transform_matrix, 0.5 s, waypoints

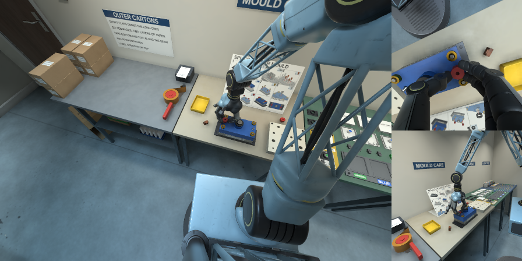R 535 109 85, 0 1 -100, 57 82 0, 21, tips 0 -21 175, 30 11 177, 0 23 178, -30 107 171. Base. Camera 7 213 788, 51 7 -86, 14 -99 0
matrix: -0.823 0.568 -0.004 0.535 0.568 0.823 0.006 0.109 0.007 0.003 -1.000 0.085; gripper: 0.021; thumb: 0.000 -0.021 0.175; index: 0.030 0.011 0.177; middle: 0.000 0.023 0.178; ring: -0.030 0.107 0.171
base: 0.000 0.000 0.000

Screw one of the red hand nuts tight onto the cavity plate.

matrix: -0.715 0.699 -0.002 0.535 0.699 0.715 0.008 0.108 0.007 0.004 -1.000 0.086; gripper: 0.006; thumb: 0.000 0.008 0.160; index: 0.030 -0.010 0.167; middle: 0.000 -0.002 0.168; ring: -0.030 0.109 0.170
